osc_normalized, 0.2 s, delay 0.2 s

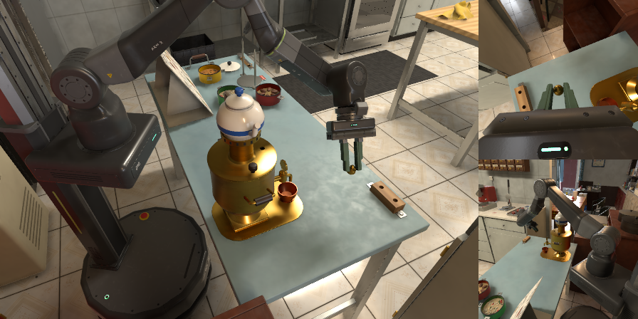R 752 -26 164, 15 -58 -80, -97 -24 -1, 20. Camera 567 -629 722, -14 72 -68, 99 15 -4

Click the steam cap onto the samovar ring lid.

[-0.255, -0.034, 0.160, -0.004, 0.000, -0.362, 0.82]
